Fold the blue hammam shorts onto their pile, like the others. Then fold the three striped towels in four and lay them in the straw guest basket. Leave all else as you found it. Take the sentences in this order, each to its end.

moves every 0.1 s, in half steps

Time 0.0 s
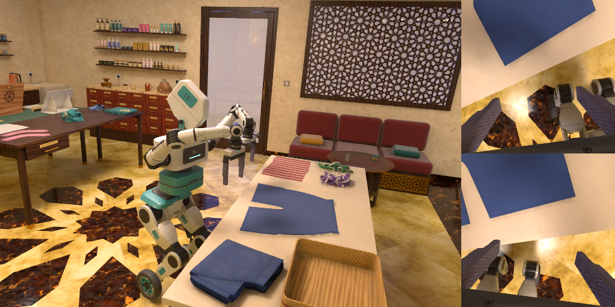C517 R511656650500600500443500418128e437602645 L533669757500600500443500418128e515598830

hold
B500500496
B500500486
B500500472
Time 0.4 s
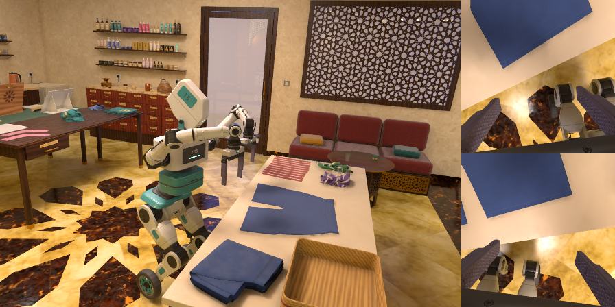C517 R508656648500600500440500420128e436602645 L533669754500600500440500420128e517598829

R498500497 B500500459
L500500497 B500500447
B500500438
L499500498 B500500432
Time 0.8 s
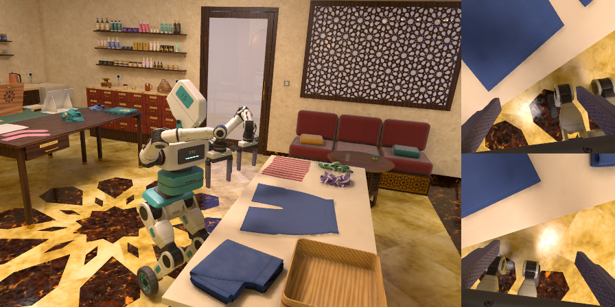C517 R493656637500600500429500429128e419602644 L532669738500600500430500429128e527598813

B500500428
B500500426
B500500428
B500500433
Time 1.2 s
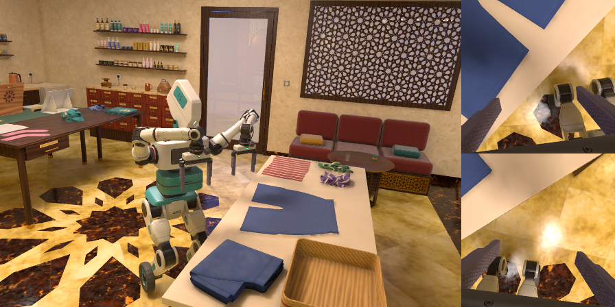C517 R462656623500600500414500449128e395602648 L526669712500600500414500448128e538598788

L500500500 B500500441
B500500450
B500500461
L501500502 B500500474
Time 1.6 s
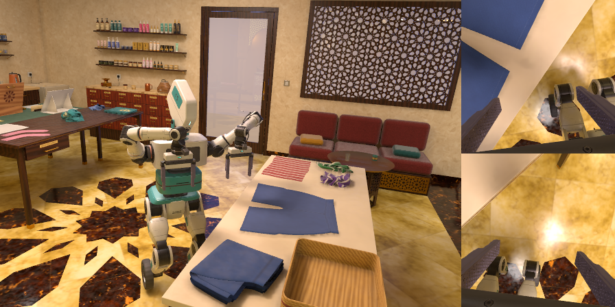C517 R445656619500600500408500460128e379602653 L519669698500600500408500460128e543598770

B500500489
R503500500 B505500498
L501500502 B516500501
B530500500
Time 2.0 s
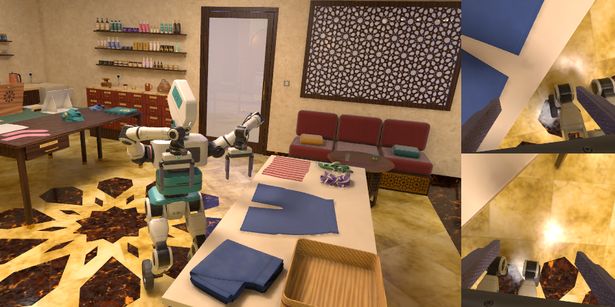C517 R444655615500600500408500462128e379602652 L520669693500600500408500462128e544598765

B542500500
B551500500
B558500500
B562500499
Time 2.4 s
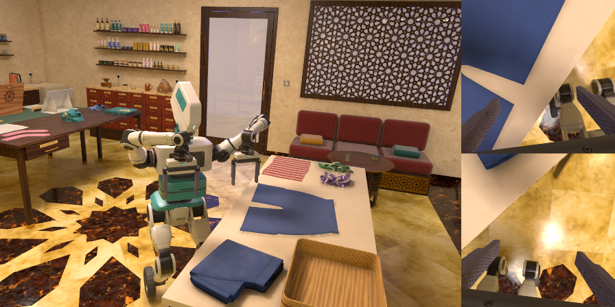C517 R453656593500600500407500462128e387602632 L529669672500600500408500462128e552598746

B562500499
B559500500
B554500500
B546500500
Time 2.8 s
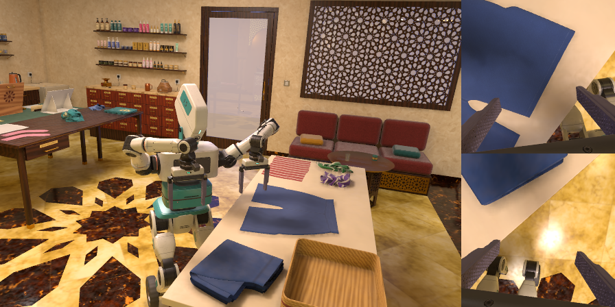C517 R463656570500600500407500462128e397602608 L539669648500600500408500462128e562598721

B535500500
B522500500
B509500500
hold
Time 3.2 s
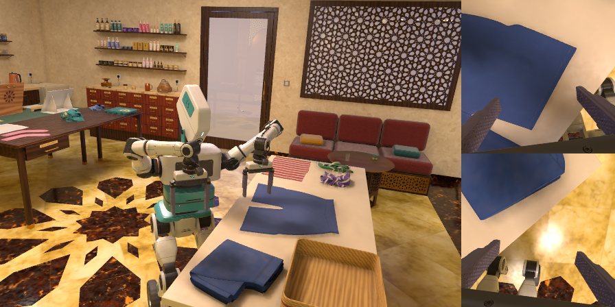C517 R466656562500600500407500462128e401602598 L542669640500600500408500462128e566598711

R500498503
hold
hold
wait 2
B502500504
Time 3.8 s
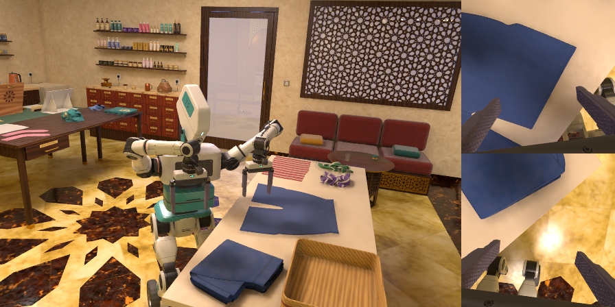C517 R466656563500600500407500462128e401602598 L542669641500600500408500462128e566598712

B508500517
B516500535
R504502499 L503502500 B522501549
B525502554
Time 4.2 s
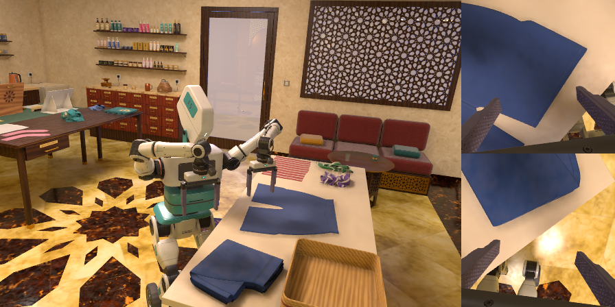C517 R480656560500600500411500454128e412602589 L549669644500600500411500454128e567598718

B524501551
B518500539
B509500520
B501501507
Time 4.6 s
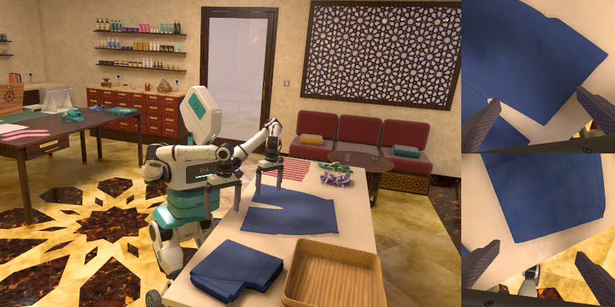C517 R500656557500600500417500444128e429602579 L557669650500600500417500444128e567598725

R496498501 L497498500 B499500507
B499500515
B500500524
R503500500 B500500533
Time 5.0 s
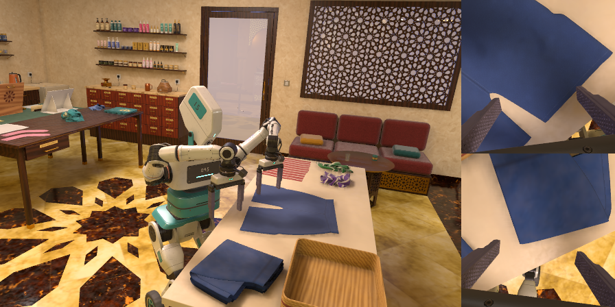C517 R505656560500600500420500440128e433602578 L558669654500600500420500440128e565598729

R504500502 L501500502 B500500541
L501500502 B500500547
B500500553
B500500559
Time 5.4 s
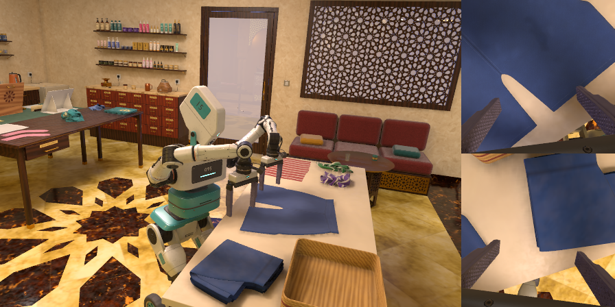C517 R522656569500600500429500430128e448602576 L562669670500600500429500429128e557598745

B500500565
B500500570
R501500502 B500500574
B500500577
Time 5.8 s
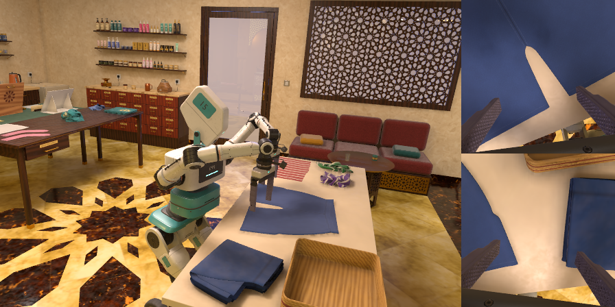C517 R544656586500600500445500416128e471602578 L562669693500600500445500416128e542598766

L500500503 B500500579
B500500581
B500500582
B500500583
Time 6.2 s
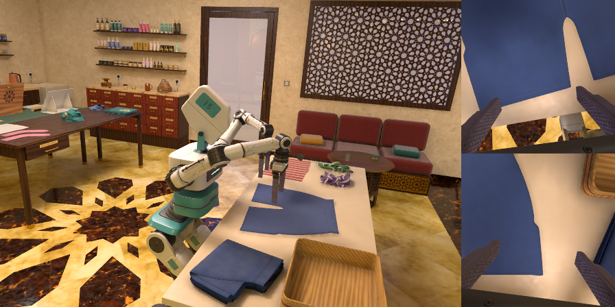C517 R565656611500600500467500405128e496602586 L556669720500600500468500405128e519598785

B500500582
B500500581
B500500579
B500500576
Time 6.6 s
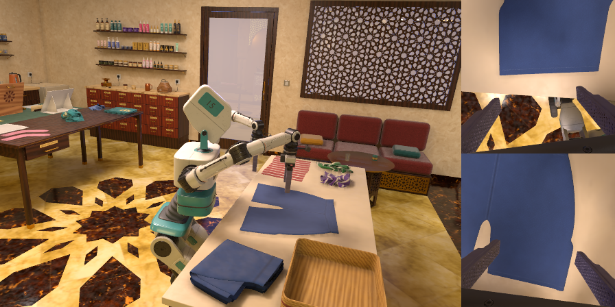C517 R580656641500600500492500400128e519602600 L544669744500600500492500400128e492598799

B500500572
B500500568
L502500499 B500500563
B500500557
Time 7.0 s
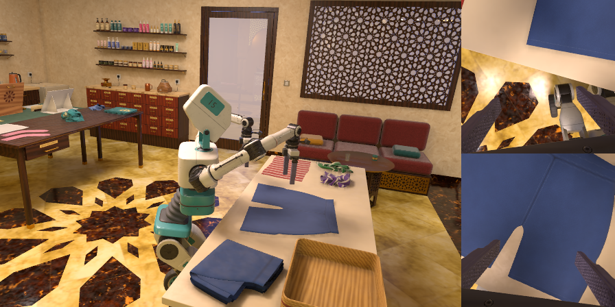C517 R586656669500600500513500401128e535602615 L529669762500600500513500401128e467598804

B500500551
B500500545
R500500497 B500500538
B500500530
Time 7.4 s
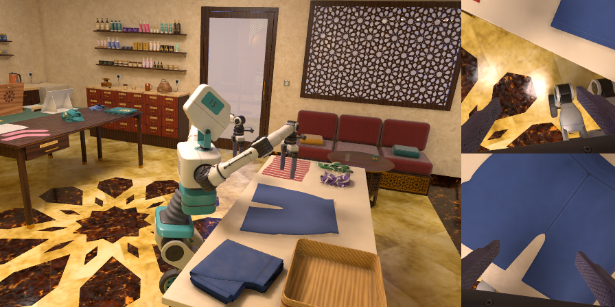C517 R586656686500600500525500403128e543602628 L519669771500600500525500403128e450598805

L500500497 B500500522
B500500514
R500500497 L502500499 B500500506
hold
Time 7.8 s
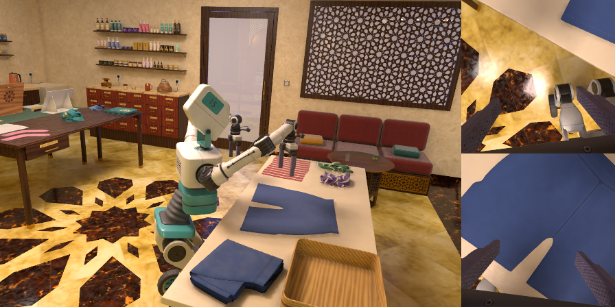C517 R586656694500600500531500405128e546602631 L514669775500600500531500405128e445598805

hold
hold
hold
hold
L500500503500498500500
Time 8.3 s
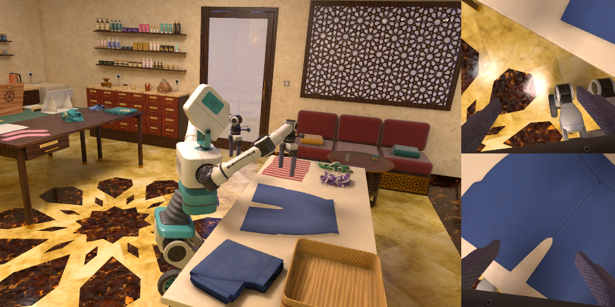C517 R586656693500600500531500405128e546602631 L514669775500600500531500405128e445598805

L497500507497494500500
L494498509494490499500
L490498514493486497500
L488498518490482497500
